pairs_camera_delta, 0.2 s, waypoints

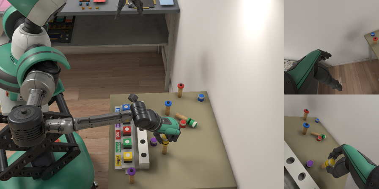R 86 160 1126, 2 72 69, 91 -30 28, 19, tips 15 27 124, 24 61 125, 6 61 124, -10 43 56, -22 41 51. L -59 -351 1383, -1 74 67, -91 28 -32, 96, tips 15 12 123, 21 -106 124, 4 -106 125, -13 -107 122, -28 -104 102. Base. Camera 960, 1 -74 -67

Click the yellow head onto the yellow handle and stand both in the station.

R: position x=+0 y=+11 z=+9 rotation rx=-0.1 ry=-0.6 rz=+0.4 grip=-15 thumb thumb_x=+3 thumb_y=+29 thumb_z=-11 index index_x=-3 index_y=-15 index_z=-5 middle middle_x=-1 middle_y=-14 middle_z=-6 ring ring_x=+0 ring_y=-1 ring_z=+0 little little_x=+1 little_y=-1 little_z=+1 | L: position x=+2 y=+1 z=+0 rotation rx=+0.1 ry=-0.1 rz=+0.1 | base forward=+0 left=+0 turn_left=+0.0
